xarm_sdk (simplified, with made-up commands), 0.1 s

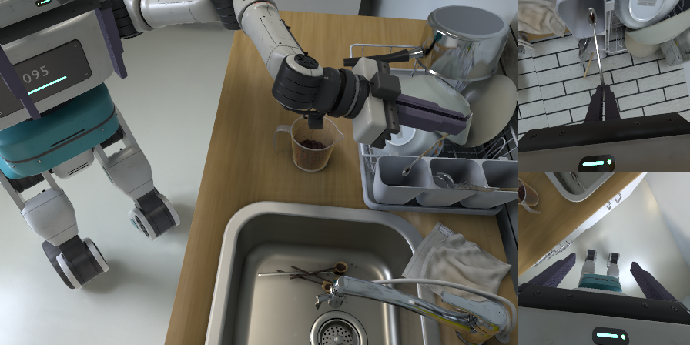R 372 21 426, 0 0 -100, 0 -100 0, 128. L 749 448 379, 61 73 -30, -75 65 8, 6. Camera 917 -77 869, -46 38 -80, 63 78 1
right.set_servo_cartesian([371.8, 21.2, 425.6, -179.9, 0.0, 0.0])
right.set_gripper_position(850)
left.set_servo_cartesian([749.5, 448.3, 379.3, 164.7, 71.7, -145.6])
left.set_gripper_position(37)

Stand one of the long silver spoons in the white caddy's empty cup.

left.set_servo_cartesian([743.0, 450.9, 339.1, 164.7, 71.4, -145.5])
left.set_gripper_position(0)
